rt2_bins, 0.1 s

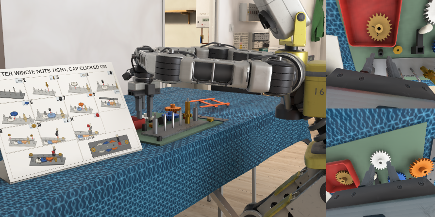R 601 -75 67, 0 0 -100, -22 -97 0, 34. L 523 98 68, 0 0 -100, -47 -88 0, 34. Base. Camera -129 1415 367, 40 -90 -19, -92 -40 0

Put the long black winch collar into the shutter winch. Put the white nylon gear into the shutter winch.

0 128 128 122 128 128 128 177 128 128 121 128 128 128 177 128 128 128
